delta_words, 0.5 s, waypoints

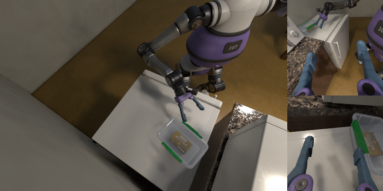R 200 677 269, 44 53 -72, -85 0 -52, 100. L 698 513 430, -92 39 2, 1 -4 100, 100. Camera 748, -7 86 50, 100 9 0

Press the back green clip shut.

R left 5 up 36 away 16 tipaway 0 open 1
